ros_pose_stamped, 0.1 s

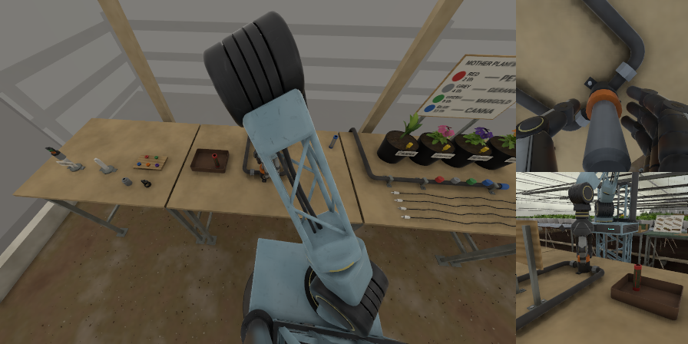R 582 251 74, 0 0 -100, -77 -64 0, 81, tips 0 -51 176, 30 50 178, 0 54 178, -30 48 178. Camera 13 213 816, 58 8 -81, 13 -99 0
pose: {position: {x: 0.5821, y: 0.2510, z: 0.0735}, orientation: {x: 0.906, y: -0.423, z: -0.001, w: 0.001}}
gripper: {position: 0.0814}
thumb: {thumb_x: 0.0000, thumb_y: -0.0505, thumb_z: 0.1757}
index: {index_x: 0.0303, index_y: 0.0499, index_z: 0.1778}
middle: {middle_x: 0.0000, middle_y: 0.0541, middle_z: 0.1783}
ring: {ring_x: -0.0303, ring_y: 0.0475, ring_z: 0.1782}

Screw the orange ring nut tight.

pose: {position: {x: 0.5822, y: 0.2506, z: 0.0735}, orientation: {x: 0.906, y: -0.423, z: -0.001, w: 0.001}}
gripper: {position: 0.0902}
thumb: {thumb_x: 0.0000, thumb_y: -0.0553, thumb_z: 0.1755}
index: {index_x: 0.0303, index_y: 0.0527, index_z: 0.1776}
middle: {middle_x: 0.0000, middle_y: 0.0583, middle_z: 0.1786}
ring: {ring_x: -0.0303, ring_y: 0.0532, ring_z: 0.1779}
